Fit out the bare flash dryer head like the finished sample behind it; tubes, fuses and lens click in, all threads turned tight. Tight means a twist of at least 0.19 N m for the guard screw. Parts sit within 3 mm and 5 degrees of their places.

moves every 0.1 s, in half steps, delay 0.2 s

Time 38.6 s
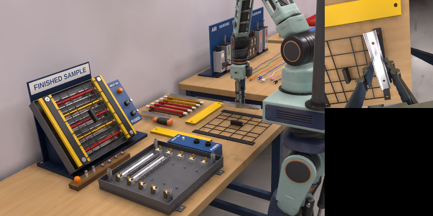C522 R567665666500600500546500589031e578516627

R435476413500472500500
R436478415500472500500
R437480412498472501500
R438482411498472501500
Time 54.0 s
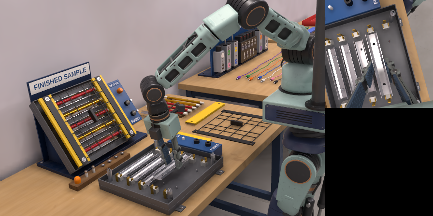C522 R492665536514597520581500441032e552544529

R497524499
R500516500
R500516500
R500510500
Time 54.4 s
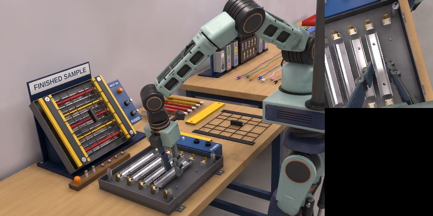C522 R491671536515597520581500441032e550548528

hold
hold
R500502500500500500510
R500502500500500500507
hold
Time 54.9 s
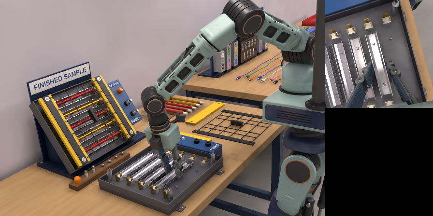C522 R491672536515597521581500441032e550549528

hold
R500488500
R499470503500498500500
R500460526500494500500
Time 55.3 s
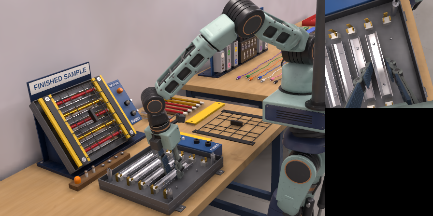C522 R491672536515597521581500441039e550548528

R500462561498486501500
R498468588495478503500
R501472598493474504500
R502476602490474504500
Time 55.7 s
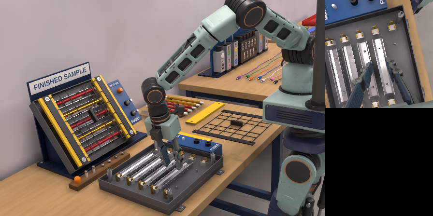C522 R491664545512597520585501447039e551539534

R500478603490472504500
R497482603490472504500
R497486605489470505500
R498488604488470503500
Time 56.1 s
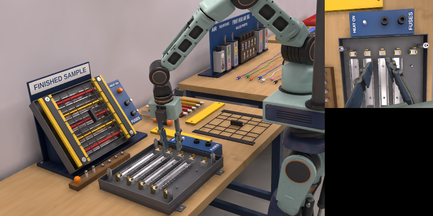C522 R491659567505599515594500466039e551528550

R497490605488468503500
R494492605487468501500
R492494606488468500500
R491498607488468500500
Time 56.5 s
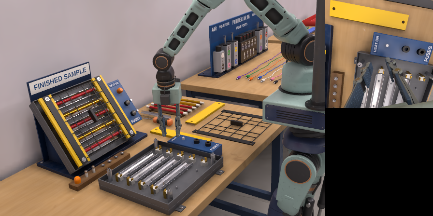C522 R491657590500600506599501488039e549523570

R490500605488466500500
R487502602490466499500
R485506605492466498500
R482508605493466500500
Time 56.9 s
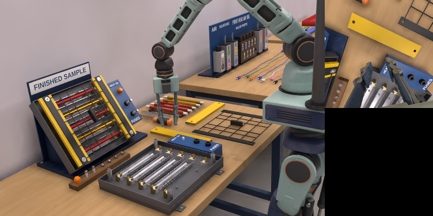C522 R489656612500600497599500512039e545525590

R481508603494466499500
R481508603497468499500
R479512602497468499500
R476514602500468500500
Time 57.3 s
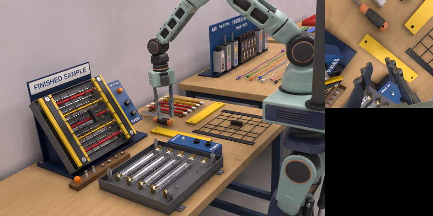C522 R485658635503600492593500537039e541534607

R473516601501466502500
R470516601502466503500
R469516602505468504500
R465516599506470506500
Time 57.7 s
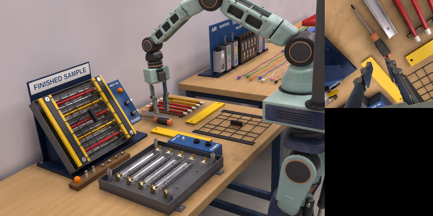C522 R480661658506600493580500560039e538548621

R463518600508470509500
R468520585508474509500
R475518555507482507500
R483512529506490506500
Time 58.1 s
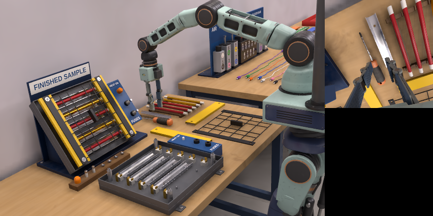C522 R473665679503600497565500576039e537566632

R491504512
R498500504
hold
hold
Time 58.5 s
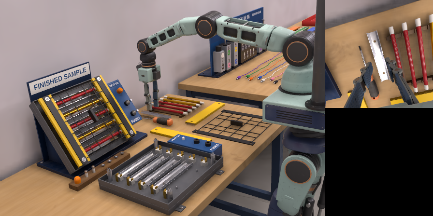C522 R470667685500600500559500581039e537570633

R498516501
R499532503
R501542502
R499536503
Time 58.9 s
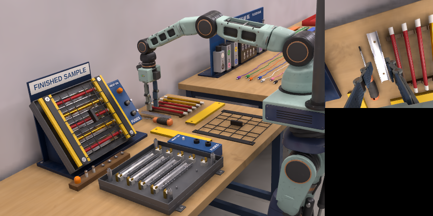C522 R470669685500600500559500580039e536573634

R500528500
R500518500
R500508500
hold
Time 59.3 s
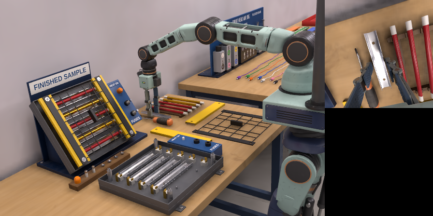C522 R470677685500600500559500580039e536577634

hold
R500500500500500500489
hold
hold
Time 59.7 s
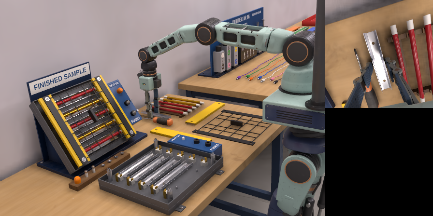C522 R470677685500600500559500580038e536577634

hold
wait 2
R506478499500498500500
R514454496500494500500
R536438482500486500500
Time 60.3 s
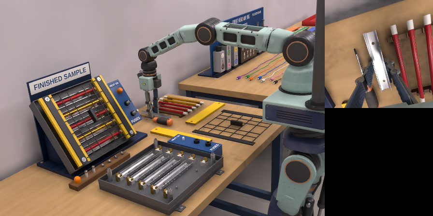C522 R470677685500600500559500581031e536575634

R560438463499476498500
R565442441499470498500e532374461
R563450423499468498500
R556460412499466498500
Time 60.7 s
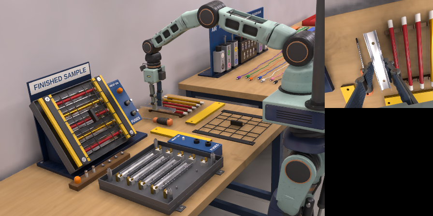C522 R479664680499600501548500588031e542550629

R549466404499466498500
R544472400498468497500
R539476396498468497500
R533480393499468498500
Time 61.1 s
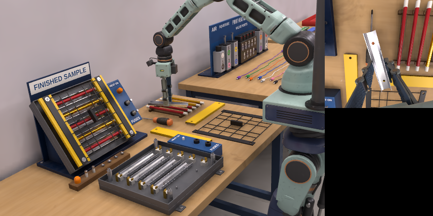C522 R491655661499600501525499597031e550530618

R529482391499470498500
R524484391501470497500
R522486390499470498500
R519488390499470498500
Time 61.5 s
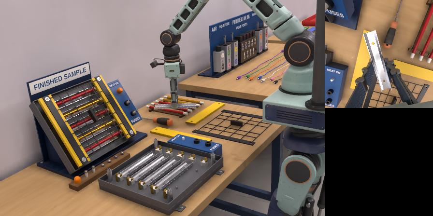C522 R498651638499600501502499600031e557519607

R517492391499470498500
R513494388499472498500
R512494389499472498500
R510496390499472498500
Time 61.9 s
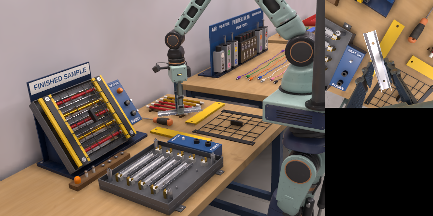C522 R502648610500600501477499597031e561513597

R507498390499472498500
R504500392498474501500
R505502389498474501500
R503502390500472500500
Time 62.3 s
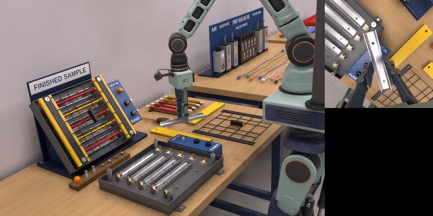C522 R503648589500600501459499591031e562511588

R502506388499472498500
R499508388497474499500
R497510392498474501500
R495516393500474500500
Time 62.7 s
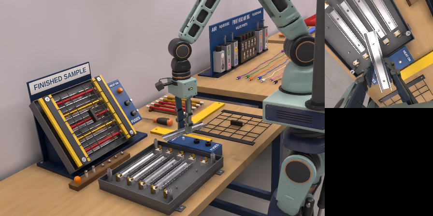C522 R504649565500600501441499581031e560513580

R494522391500474500500
R493532396498474501500
R492542406498476501500
R493548436498484501500
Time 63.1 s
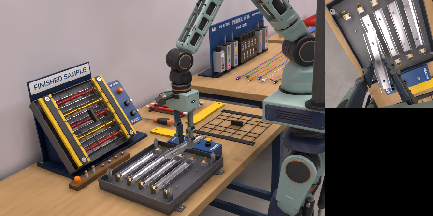C522 R503653541500600501426499568031e553519569

R496548467498492501500
R498530489
hold
hold
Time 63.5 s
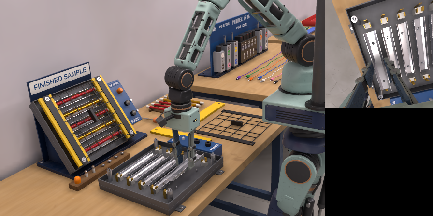C522 R502663529500600501420500559031e547526563

hold
R503518501
R504536500
R503536501
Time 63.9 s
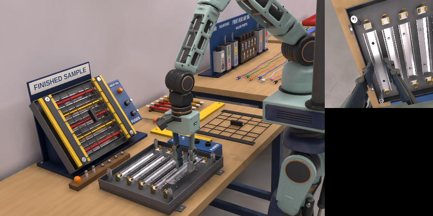C522 R502664529500600500420499560031e547526563

R500524500
R500518500
R502516499
hold
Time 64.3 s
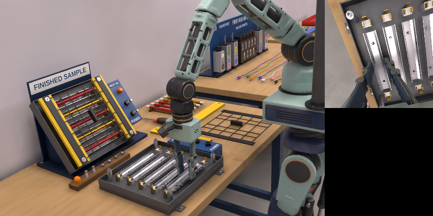C522 R502670529500600500420500559031e544530561

hold
hold
R500500500500500500510
R500500500500500500508
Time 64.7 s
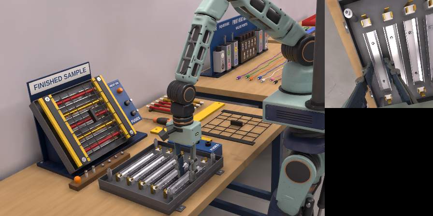C522 R502672529500600500420499560031e543530561

hold
hold
R499490503
R500472504
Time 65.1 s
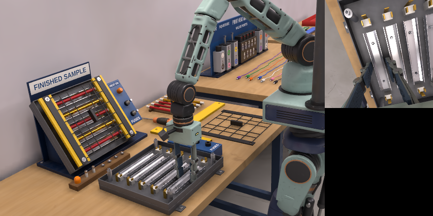C522 R502672529500600500420499560040e543530561

R504460526500504500500
R509462560499512498500
R511470590499520498485
R510474604500522500500
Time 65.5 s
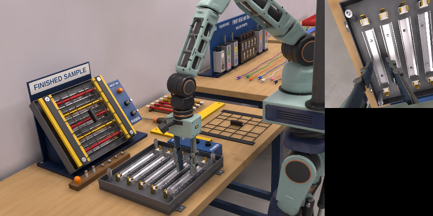C522 R503665535500600500422500563040e547525566

R507478604500524500500
R506480605502526499500
R505482607502526499500
R503484604502526499500
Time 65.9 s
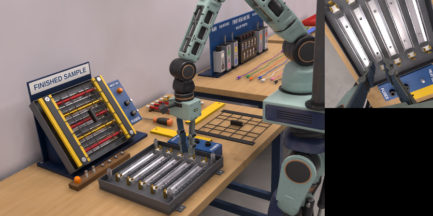C522 R505660558500600500435500576025e553518578

R498486604502528499500
R497488605500528500500
R496490604500528500500e511494538
R495490606500530500500e507498534
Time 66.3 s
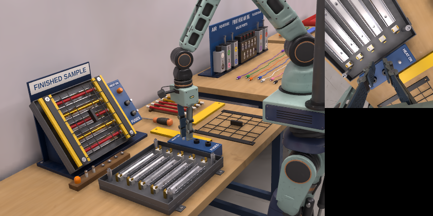C522 R505657581500600500452500588025e557515588

R492492606502530499500e504504537
R490496605502530499500e499508540
R489498608500532500500e496510540
R489500603500530500500e494512539
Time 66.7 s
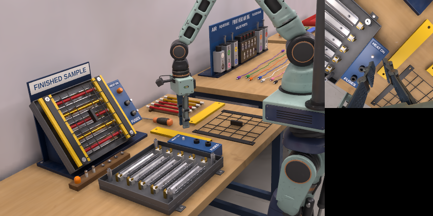C522 R504655604500600500473500596025e558516597

R491502607502532499500
R488502606502532499500
R487504604501530502500
R487506604501530502500
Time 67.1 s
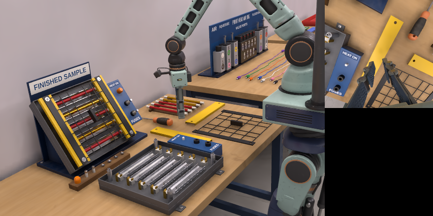C522 R501655631501600500500500600025e556519606

R488508606501530502500
R489510608501530502500
R490510605500530500500
R491512604502528499500
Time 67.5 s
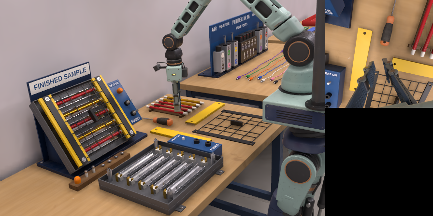C522 R499657651500600499520501598025e553526617

R491514604503526501500
R494514605501526502500
R496514608501526502500
R498514604501524502500
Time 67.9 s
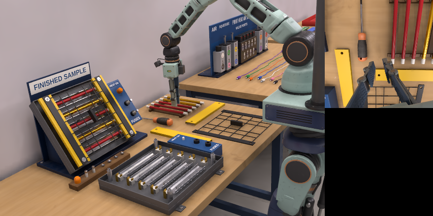C522 R497660674500600500540500592025e550537628

R503516604501520502500
R506516605501518502500
R509516591502516499500
R506514562503510501500
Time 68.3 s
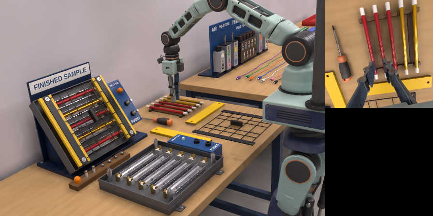C522 R498663697500600499554501584025e550551639

R503510536503506501500
R502504515
hold
hold
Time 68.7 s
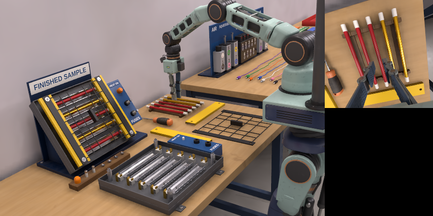C522 R499665706500600500558500581025e550559644

hold
R499516498
R499532498
R500542500
